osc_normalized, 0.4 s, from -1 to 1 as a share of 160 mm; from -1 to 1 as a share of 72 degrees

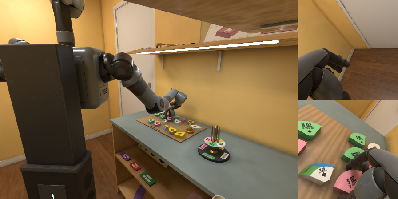R 571 -481 29, -7 0 -100, 83 55 -6, 86, tips 17 22 123, 28 97 125, 6 153 101, -17 98 121. L 416 443 408, 0 -1 -100, -100 -1 0, 96, tips 17 13 122, 29 -106 123, 6 -107 125, -18 -107 121. Base. Camera -580 -383 495, 97 6 -25, 6 -100 -1

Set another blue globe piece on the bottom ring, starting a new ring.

[0.000, 0.002, -0.001, 0.000, 0.000, 0.000, -0.53, -0.001, 0.065, 0.000, -0.008, -0.044, 0.000, 0.000, 0.000, 0.000, 0.007, -0.063, 0.001, 0.000, 0.000, 0.000, 0.000, 0.000, 0.000, -1.00, 0.000, 0.000, 0.000, 0.000, 0.000, 0.000, 0.000, 0.000, 0.000, 0.000, 0.000, 0.000, 0.000, 0.000, 0.000]
